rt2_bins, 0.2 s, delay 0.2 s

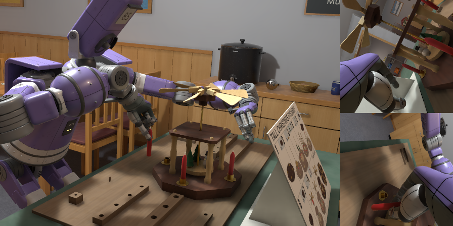R 417 -73 151, 51 8 -86, -28 96 -8, 2, tips 15 34 125, 16 59 126, 6 44 67, -10 42 60. L 671 146 135, 47 -46 -75, 17 88 -44, 13, tips 15 -27 124, 15 -66 126, 6 -44 74, -10 -40 66. Base. Camera 913 -962 485, -42 87 -25, 89 45 6

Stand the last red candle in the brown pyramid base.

0 136 146 122 131 130 122 255 128 128 128 128 128 128 128 128 128 128 128 128 128 128 128 128 128 128 222 128 128 128 128 128 128 128 128 128 128 128 128 128 128 128
